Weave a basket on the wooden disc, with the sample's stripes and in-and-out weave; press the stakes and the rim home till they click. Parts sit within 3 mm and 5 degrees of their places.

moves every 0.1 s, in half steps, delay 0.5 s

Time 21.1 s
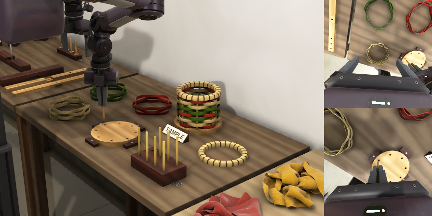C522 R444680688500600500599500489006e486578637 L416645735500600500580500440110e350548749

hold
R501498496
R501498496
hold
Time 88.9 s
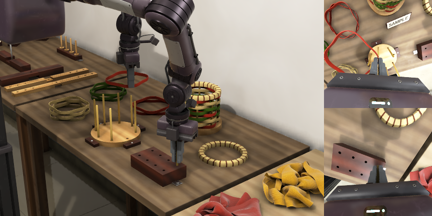C522 R507688604500600500591500458005e500564552 L469660682500600501529501404002e420565727

L494516465500482500500e520506468
L496518482e508510483
L497516495
L496510502
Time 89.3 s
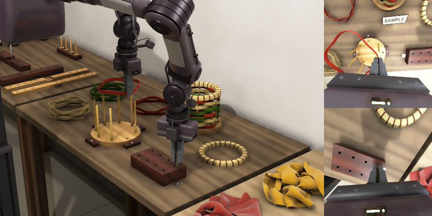C522 R507688604500600501591501458005e500564552 L468660666500600500553500415002e427564719

hold
L497498500500498500500
hold
hold
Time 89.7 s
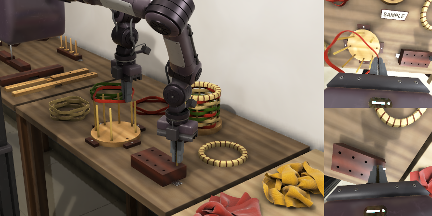C522 R507688604500600501591501458005e500564552 L468664659500600500563500422002e429566714

hold
hold
hold
hold
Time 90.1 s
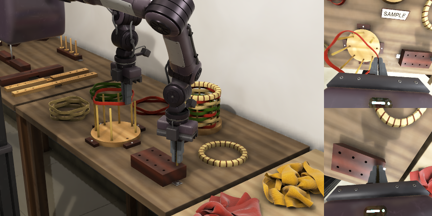C522 R507688604500600500591500458005e500564552 L467665659500600500563500423002e429566714

hold
L496506499500506500500
L494514498500510500500
L496520499500508500500
L497526500
L497544500
L497560500
L497572500
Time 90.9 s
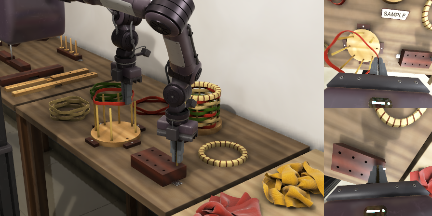C522 R507688604500600500591500458005e500564552 L467666659500600500561500421002e429567714

L498574499
L497570500
L497560500
L497544500
